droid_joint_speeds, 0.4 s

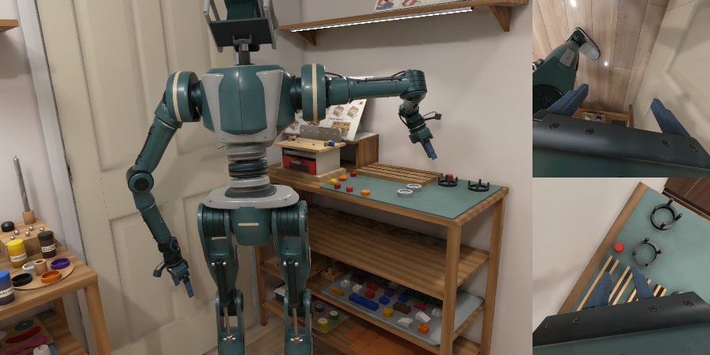R joints 100 79 -125 75 -110 71 91, 383 -675 968, -7 -44 -89, -100 -3 9, 36. L joints -9 35 -55 52 -130 10 147, 130 327 514, 14 -14 -98, 72 70 0, 110. Torso joints 491. Base. Camera -1325 -215 1387, 95 12 -28, 11 -99 -6

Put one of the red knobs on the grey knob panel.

[-0.60, -0.43, -0.03, -0.86, 0.30, -0.51, 0.36, 0.67, 0.00, 0.00, 0.00, 0.00, 0.00, 0.00, 0.00, 0.00, 0.000, 0.000, 0.000, 0.000]
